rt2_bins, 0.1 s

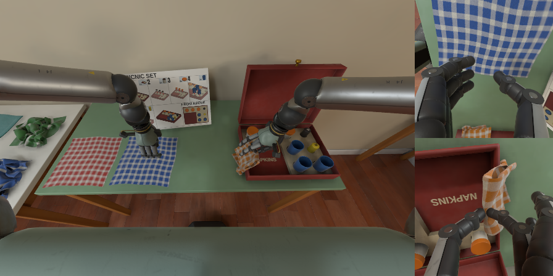R 459 -224 111, 2 16 -99, 0 99 16, 0, tips 0 -6 145, 23 78 145, 0 11 146, -23 78 145. L 464 227 113, -1 0 -100, 100 0 -1, 30, tips 0 25 145, 23 -22 146, 0 -23 147, -23 -23 147. Base. Head 0 54. Camera 128 0 669, 58 0 -81, 0 -100 0

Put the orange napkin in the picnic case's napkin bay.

0 128 124 126 130 128 128 255 128 128 128 128 128 128 128 128 128 128 128 128 128 128 128 128 128 128 193 128 128 128 128 128 128 128 128 128 128 128 128 128 128 128 128 128
